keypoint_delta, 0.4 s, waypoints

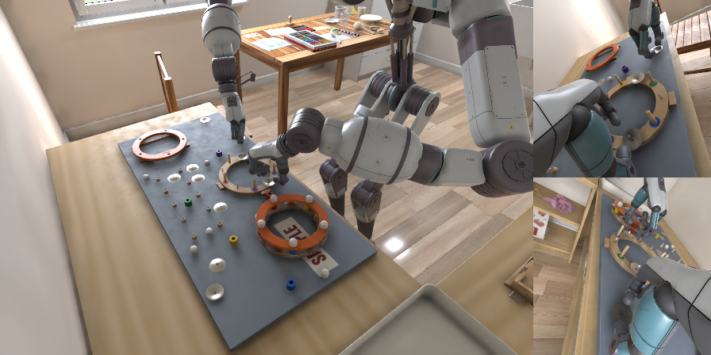R -109 646 990, 0 100 -2, 17 -2 -99, 16, tips 24 32 133, 26 83 134, 8 54 84. L -6 618 725, -2 100 1, 87 3 -49, 22, tips 24 -28 134, 25 -87 135, 8 -54 87. Base. Camera 1428, -1 64 76, 100 1 0

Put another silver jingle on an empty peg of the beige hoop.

R502462451502499486497500516t500504499i501496500m500500500 L474466424504500498496500502t500501500i500497500m500500505 B500500500
